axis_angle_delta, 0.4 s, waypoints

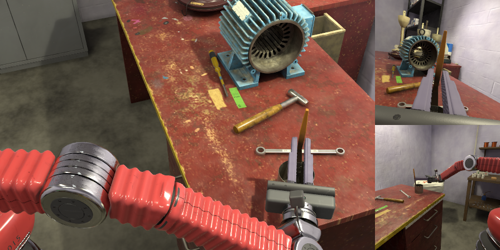R 660 523 136, -28 96 9, 96 28 2, 16. Camera 771 -170 834, -36 63 -69, 89 46 -4

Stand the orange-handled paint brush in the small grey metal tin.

position: -0.1 0.1 -0.4; rotation: 0.37 0.92 -0.10 0.1; gripper: 0.0
